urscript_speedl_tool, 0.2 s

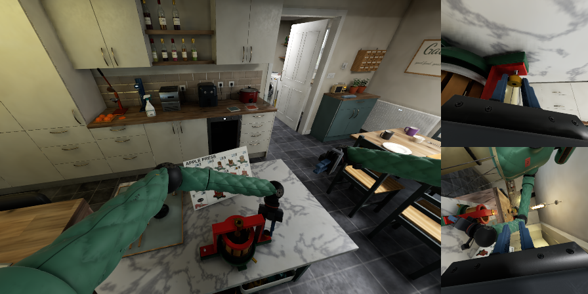R 416 445 484, -87 0 -50, 0 -100 0, 20. L 221 757 376, -18 82 -55, 95 0 -31, 29. Base. Camera 824, 0 56 83, 100 1 0

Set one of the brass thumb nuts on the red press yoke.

speedl(in_tool([0.000, -0.001, -0.002, 0.00, 0.00, 0.00]), a=5) # right
rq_move(210) # right
speedl(in_tool([0.016, 0.004, 0.024, -0.02, 0.00, -0.03]), a=5) # left
rq_move(255) # left
set_base([0.000, 0.000, 0.00])
